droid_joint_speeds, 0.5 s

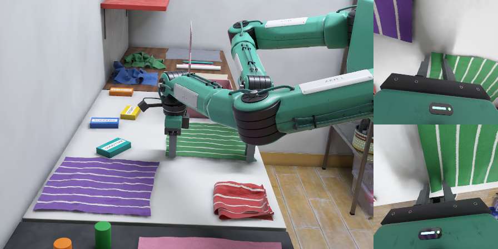R joints 78 32 -103 122 70 -79 94, 416 -80 16, 1 0 -100, 0 -100 0, 32. L joints 72 0 -85 63 72 -86 62, 646 -86 17, 0 0 -100, -1 -100 0, 32. Torso joints 617. Base. Camera 611 1064 570, 0 -93 -38, -100 -1 4

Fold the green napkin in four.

[-0.01, 0.00, -0.01, -0.01, -0.01, 0.01, 0.00, 0.71, -0.01, 0.00, 0.00, -0.01, -0.01, 0.01, -0.01, 0.71, 0.000, 0.000, 0.000, 0.000]
